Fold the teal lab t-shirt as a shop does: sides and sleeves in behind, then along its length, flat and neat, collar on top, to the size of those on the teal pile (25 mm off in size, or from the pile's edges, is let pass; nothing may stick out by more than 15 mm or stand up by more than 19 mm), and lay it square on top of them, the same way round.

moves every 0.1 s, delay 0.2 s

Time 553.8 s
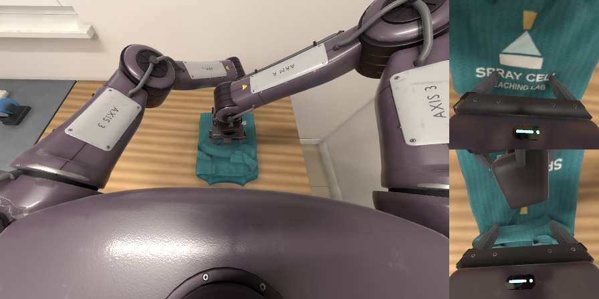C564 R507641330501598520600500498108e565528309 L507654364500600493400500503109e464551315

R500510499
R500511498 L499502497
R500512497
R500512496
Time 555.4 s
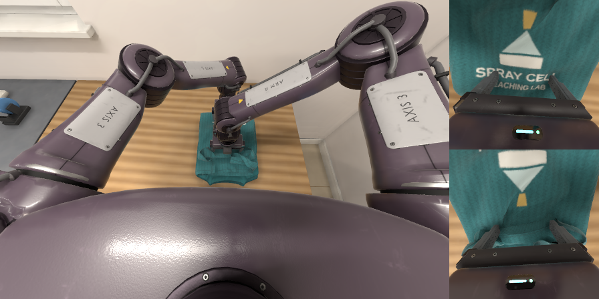C564 R507652324501599514600499498108e562535311 L507654364500600493400500503109e464550315

R500501484495500500500
R500501484495501500500
R499501484495501500500
R499501484495500501500e500501500
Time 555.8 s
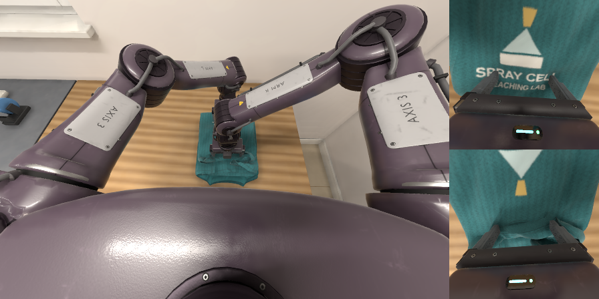C564 R506652318501600508600499498108e563536311 L507654364500600493400500503109e464550315

R499501484495500501500
R500501484496500500500
R500501483495500500500
R499501483495500501500
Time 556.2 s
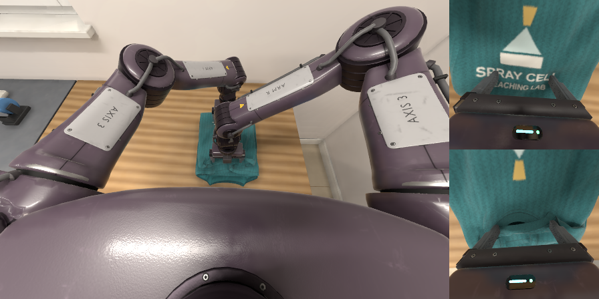C564 R506653311500600500600500497108e563537311 L507654364500600493400500503109e464550315

R499501484496500501500
R500500485496500500500
R500500485496500500500
R499500484496500500500
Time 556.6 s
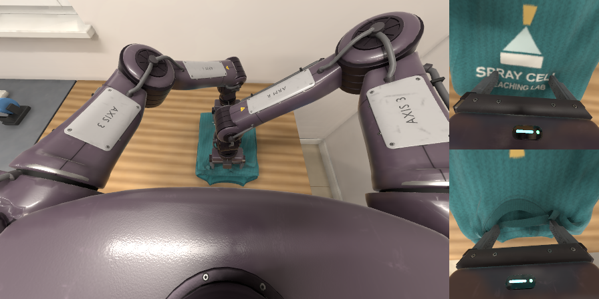C564 R506653304500600494600500497108e564538311 L507654364500600493400500503109e464550315

R500500484496500500500
R500500485496500500500
R500500485496500500500
R499500484496500500500
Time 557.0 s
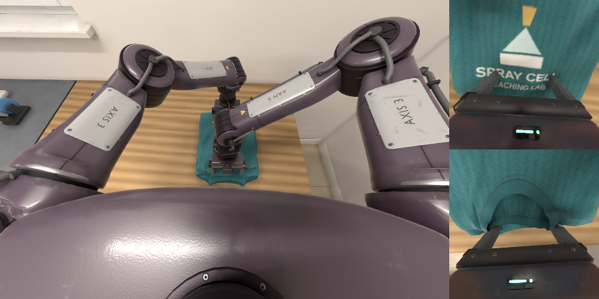C564 R506653298500599488600500497108e565540311 L507654364500600493400500503109e464550315

R499499483496500500500
R500499484496500500500
R500499486496500500500
R499496487497500500500
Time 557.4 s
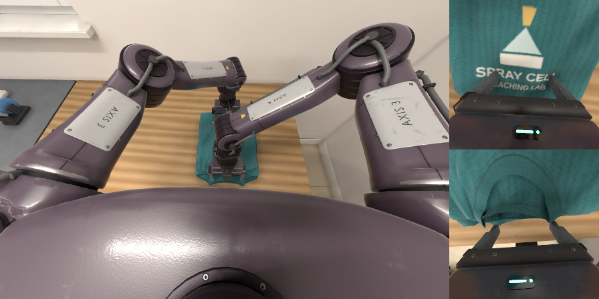C564 R505653291500598482600500497108e565541311 L507654364500600493400500503109e464550315

R499491488498500500500e501494500
R500488492
R500487494499500500500
R500487497
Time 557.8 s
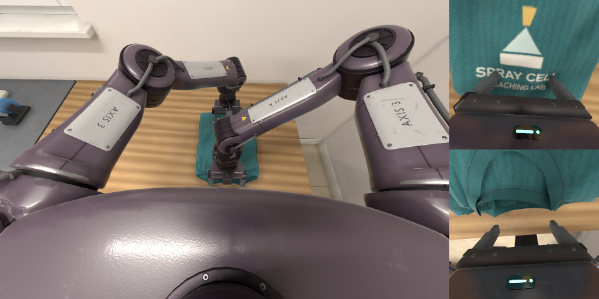C564 R505651285500597477600500497108e565541311 L507654364500600493400500503109e464550315

R500488498
R501489498
R501489498
R500491499
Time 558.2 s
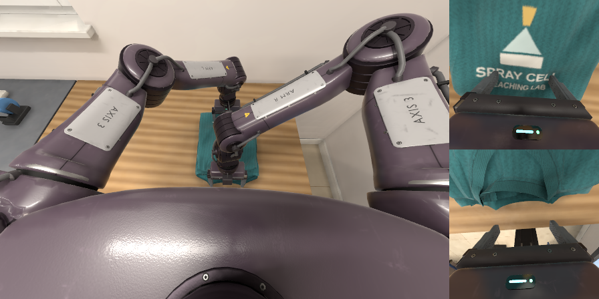C564 R505646284499597476600500497108e567538311 L507654364500600493400500503109e464550315

R500493499
R500494499 L499502498
R500495499
hold
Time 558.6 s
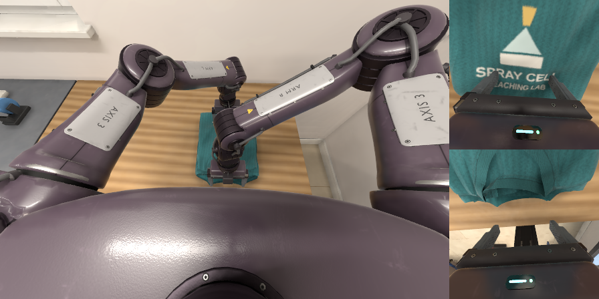C564 R506642284500597476600500497108e568535310 L507654364500600493400500503109e464550315

hold
hold
R502499500500501500500 L499500497
R504498501501503501500 L499498497
R506497503501505501500 L499495498
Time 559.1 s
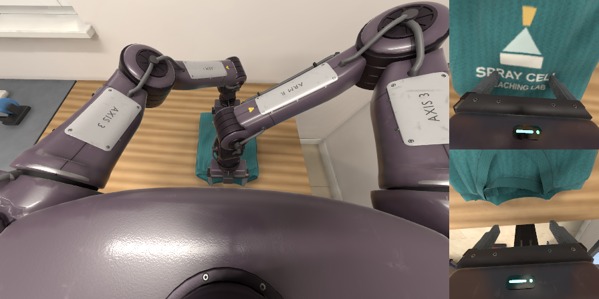C564 R506641284499597476600500497108e569535310 L507654364500600493400500503109e464550315

R507496503501507500495 L499491498
R510495504502509500500 L499488498
R512494506503510500500 L499486498
R513493508503512500500 L499486498
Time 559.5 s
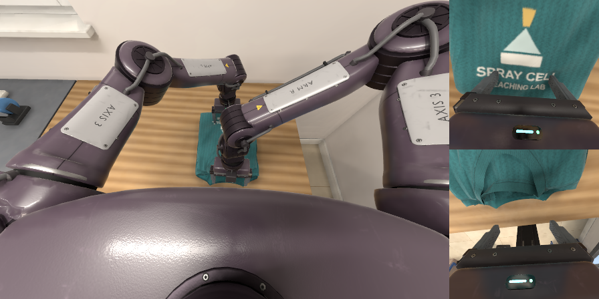C564 R508640285497597477599501490108e573534309 L507652364500600493400500503109e463549315

R514493509503513500495 L499486499500499500495
R515493509503513501500e525494490 L498487498500494499500
R516493510503514501495e525494489 L496487496500488498500
R515493511503514500500e524496489 L492487494500485498500
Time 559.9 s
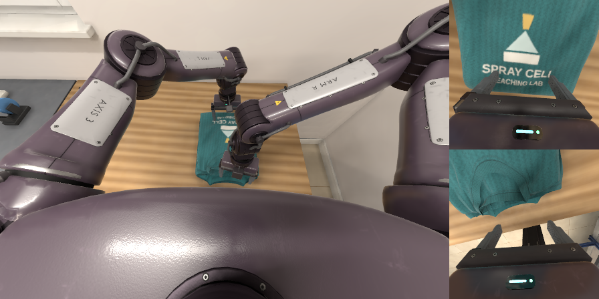C564 R514637288493598483596502472098e583532306 L507646364500600493400500502109e461545316

R515494510503514500495e524497488 L488488493500485498495
R515495511503515500500e522498488 L485488491500485498495
R515495512503515500495e520498488 L484488490500485498495
R515496512503514501500 L482489489500485498495
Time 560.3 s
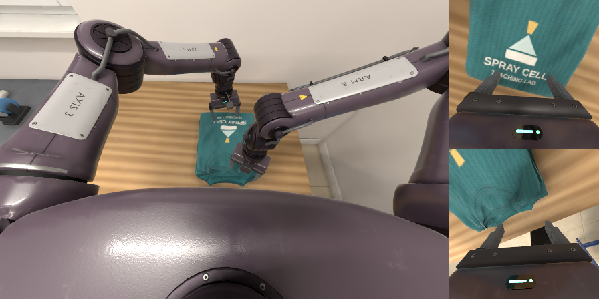C564 R521634293489599489588505452088e594530300 L504641362504600494402503482101e451542317

R515497512503514501495 L480490489500486498495
R514498512503514500500 L480490489500486497495
R514498512502514500495 L479492488500485497495
R514499512500513502500 L478494488499485498495
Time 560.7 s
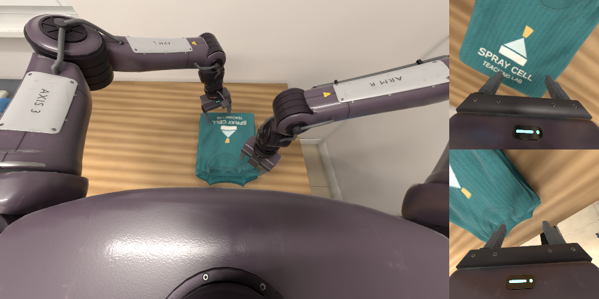C564 R529633299486599496575508434078e604530294 L496636358508600496409506460091e436540317

R513499512498512503495 L479495488499485498495
R513500512497511503500 L482496489499486498495
R513500513497511503495 L482498489498486498495
R513499513497511504500 L482499489497486497495
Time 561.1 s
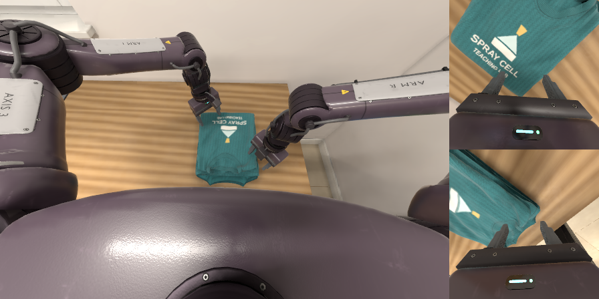C564 R535632305483599499560510420068e611532288 L487633353513599498421509440081e421540313

R513499513498512504495 L482500489496485496495
R513499513498512503500e508502490 L482500488496485496495
R513499514497512503495e506501492 L482499488496486496495
R512499515497511504500 L482499488496486495495
